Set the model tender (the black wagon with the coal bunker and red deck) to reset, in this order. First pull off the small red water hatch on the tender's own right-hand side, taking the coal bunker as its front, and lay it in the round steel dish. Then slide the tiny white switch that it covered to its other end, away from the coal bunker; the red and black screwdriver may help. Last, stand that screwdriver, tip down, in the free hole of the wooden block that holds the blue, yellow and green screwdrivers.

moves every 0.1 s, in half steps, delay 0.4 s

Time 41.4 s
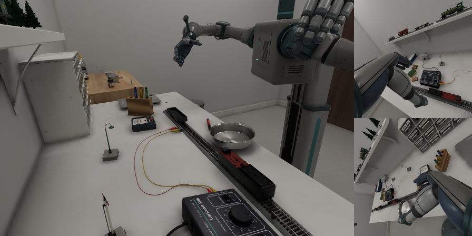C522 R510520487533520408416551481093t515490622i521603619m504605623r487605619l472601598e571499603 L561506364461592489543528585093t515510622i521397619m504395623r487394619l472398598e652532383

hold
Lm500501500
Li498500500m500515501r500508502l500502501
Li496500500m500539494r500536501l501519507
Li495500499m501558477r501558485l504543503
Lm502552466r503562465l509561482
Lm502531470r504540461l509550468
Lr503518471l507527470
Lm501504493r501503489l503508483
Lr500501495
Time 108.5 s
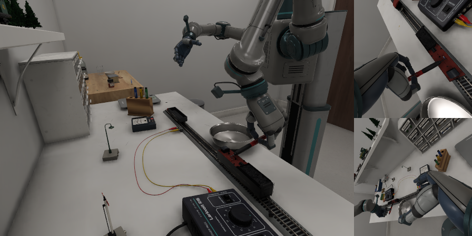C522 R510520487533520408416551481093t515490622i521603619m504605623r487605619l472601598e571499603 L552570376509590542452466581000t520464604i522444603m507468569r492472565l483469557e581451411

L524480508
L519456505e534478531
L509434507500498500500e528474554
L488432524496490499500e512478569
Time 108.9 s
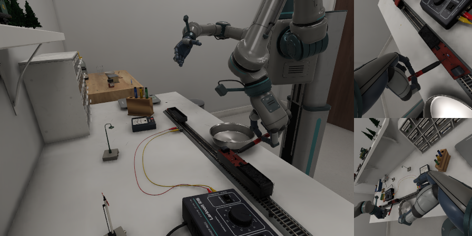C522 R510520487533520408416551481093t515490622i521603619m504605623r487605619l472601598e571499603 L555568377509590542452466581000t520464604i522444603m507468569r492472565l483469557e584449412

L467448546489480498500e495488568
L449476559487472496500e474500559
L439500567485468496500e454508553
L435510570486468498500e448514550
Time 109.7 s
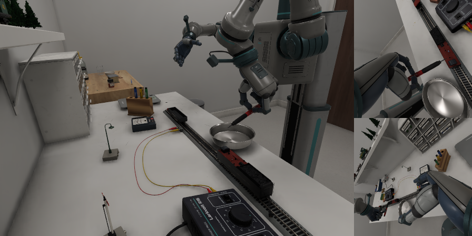C522 R510520487533520408416551481093t515490622i521603619m504605623r487605619l472601598e571499603 L547553392502595532434477571000t520464604i522444604m507468569r492472565l483469557e581445436

L443514573486466498500i499508494e465520484
L464518583486468498500e470518481
L485524592486468498500i500507495e475516484
L499528598486468498500e475516486
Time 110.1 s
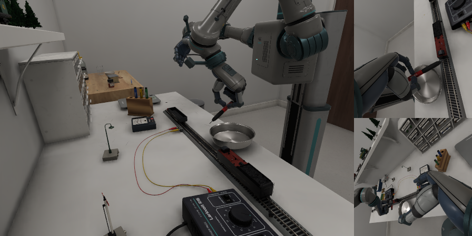C522 R510520487533520408416551482093t515490622i521603619m504605623r487605619l472601598e571499603 L532556407497598519417487555000t520464604i522444604m507468569r492472565l483469557e572450440

L505530599486470498500e471520485
L507530598487472498500e469526485
L506532596487472498500e463532486
L507538586489474498500e461536497
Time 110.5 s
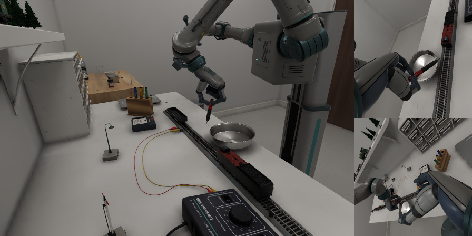C522 R510520487533520408416551482093t515490622i521603619m504605623r487605619l472601598e571499603 L526560425496600506406494533000t520464604i520444603m507468569r492472565l483469557e565454437

L506546568492478499500e460540501
L503556540496486501500e461542495
L500562514e464540494
L500558502
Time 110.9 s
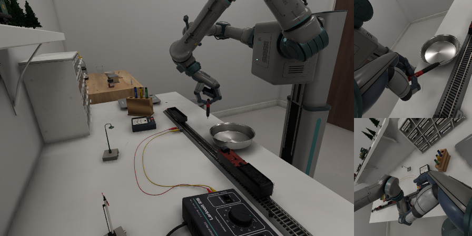C522 R510520487533520408416551482093t515490622i521603619m504605623r487605619l472601598e571499603 L527566444497600494401498516000t520464604i521444603m507468569r492472565l483469557e559459435

L500548500
L500536500t498497496
L500526498
L500514498
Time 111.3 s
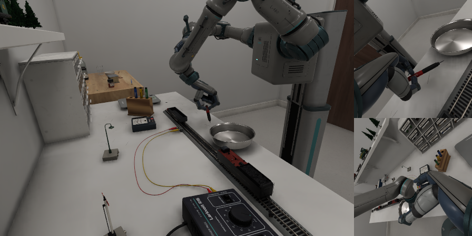C522 R510520487533520408416551482093t515490622i521603619m504605623r487605619l472601598e571499603 L527578454499599489400499505000t520464604i521444603m507468569r492472565l483469557e551468435

hold
hold
hold
hold
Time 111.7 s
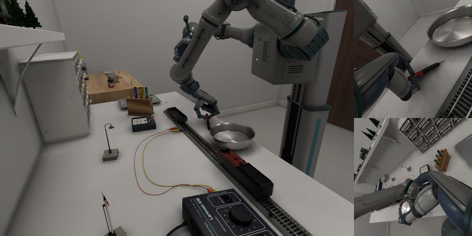C522 R510520487533520408416551482093t515490622i521603619m504605623r487605619l472601598e571499603 L527587454499600490400499505000t519464604i521444603m507468569r492472565l483469557e547473436

L502504502498500500500
L502506502
L502508502
L500506500
L500506500
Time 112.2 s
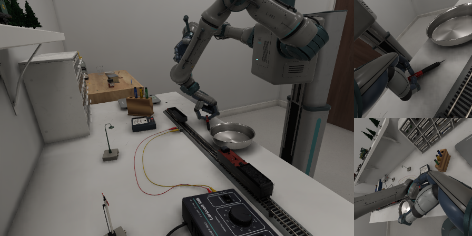C522 R510520487533520408416551481093t515490622i521603619m504605623r487605619l472601598e571499603 L527587454498599490400499505000t519464604i521444603m507468569r492472565l483469557e547473436

L500506500
L500504500
L500500500i500506496
hold
